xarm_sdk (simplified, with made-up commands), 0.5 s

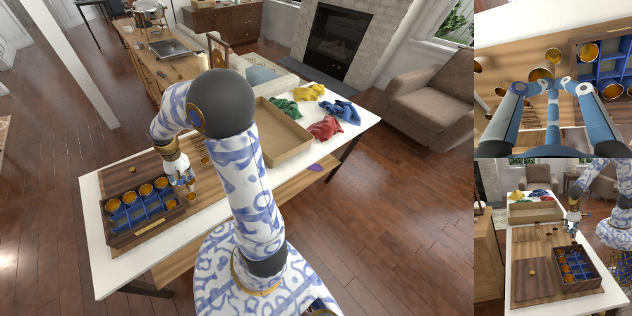R 438 65 153, -3 -3 -100, 67 74 -5, 0, tips 0 -8 145, 5 4 145, -6 4 145. Base. Camera 4 109 756, 53 -35 -77, -55 -83 0
arm.set_servo_cartesian([438.2, 65.3, 153.3, -177.2, -0.1, 138.0])
arm.set_gripper_position(0)
arm.move_thumb(0.0, -8.2, 145.5)
arm.move_index(5.2, 4.2, 144.8)
arm.move_middle(-6.1, 4.1, 144.8)
base.move(0.0, 0.0, 0.0)

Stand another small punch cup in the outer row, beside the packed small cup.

arm.set_servo_cartesian([439.2, 183.1, 152.7, -174.7, -0.4, 129.2])
arm.set_gripper_position(67)
arm.move_thumb(0.0, 9.9, 134.5)
arm.move_index(-11.8, -9.8, 130.8)
arm.move_middle(11.9, -8.8, 130.8)
base.move(0.0, 0.2, 0.0)
